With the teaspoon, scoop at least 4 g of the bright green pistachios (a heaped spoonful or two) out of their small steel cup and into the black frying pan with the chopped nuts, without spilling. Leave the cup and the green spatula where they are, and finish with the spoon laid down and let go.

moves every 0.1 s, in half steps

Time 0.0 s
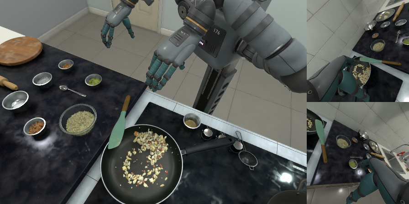C553 R468606412500600500418500443096t515488623i521606624m504606625r487607622l472604602e509546489 L511585341500600500582500557096t515512623i521394624m504394625r487393622l472396602e583562319

R503500500 L503500500
R503504500 L503506500
R501518501e497518497 L503520500e497520500
R501534501e497536497 L503532500e497536500
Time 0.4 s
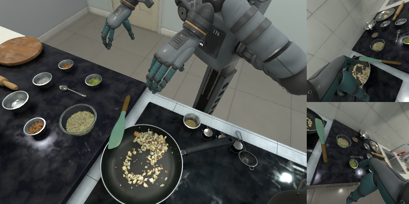C553 R468610412500600500418500443096t515488623i521606624m504606625r487607622l472604602e509548489 L511588341500600500582500557096t515512623i521394624m504394625r487393622l472396602e583564319

R503538500e499542499 L503538500e499542501
R503530500e500534497 L501532501e499534501
R503516503e500520497 L503516500e499520501
L504502501
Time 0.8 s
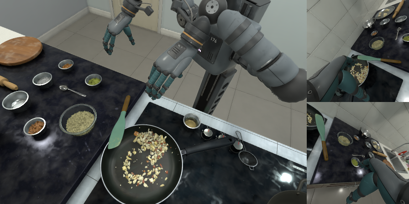C553 R468615412500600500418500443096t515488623i521606624m504606625r487607622l472604602e510555489 L511594341500600500582500557096t515512623i521394624m504394625r487393622l472396602e583571319

R503498500
hold
hold
hold
Rm500497500
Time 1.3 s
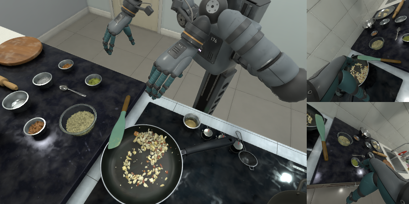C553 R468615412500600500418500443096t515488623i521606624m504606625r487607622l472604602e510555489 L511594341500600500582500557096t515512623i521394624m504394625r487393622l472396602e583571319

Ri498500500m500480498r500487501l500497502
Ri496500500m501453483r500460494l502476507
Ri495500500m502443459r502439468l506444494
Ri496500500m502459454r503448451l507438465
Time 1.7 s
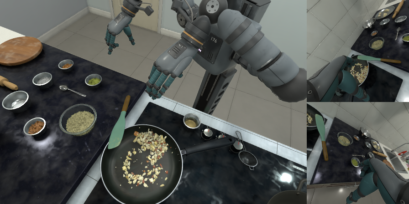C553 R468615412500600500418500443080t515488623i518606624m505561609r487566615l474578609e510555489 L511594341500600500582500557096t515512623i521394624m504394625r487393622l472396602e583571319

Rm501483466r502474452l505460454
Rm501497485r501494472l502489463
Rl500500487
Rt500501500i500495501l500501494
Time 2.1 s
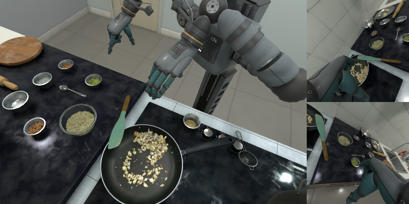C553 R468615412500600500418500443072t515488623i515605624m506544575r490540566l478538562e510555489 L511594341500600500582500557096t515512623i521394624m504394625r487393622l472396602e583571319

R500500506497496503500t500506501i500489501 L510500493
R496500516494490508500t500512502i500484499 L521500485
R488500528490484513500t500514500i500486494 L541500471
R483500537486476517500t500513495i500487486 L560500456
